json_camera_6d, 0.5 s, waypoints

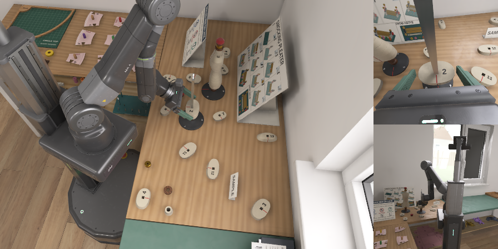R 20 -75 1239, 73 45 52, -12 83 -54, 104. Base. Camera 1096, 1 -54 -84
{"arm": {"position": [0.020, -0.075, 1.239], "rotation": [0.673, -0.332, -0.661, -0.122, 0.831, -0.542], "gripper": 0.104}, "base": [0.000, 0.000, 0.000]}

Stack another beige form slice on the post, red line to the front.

{"arm": {"position": [-0.015, -0.085, 1.215], "rotation": [0.673, -0.332, -0.662, -0.122, 0.832, -0.541], "gripper": 0.104}, "base": [0.000, 0.000, 0.000]}
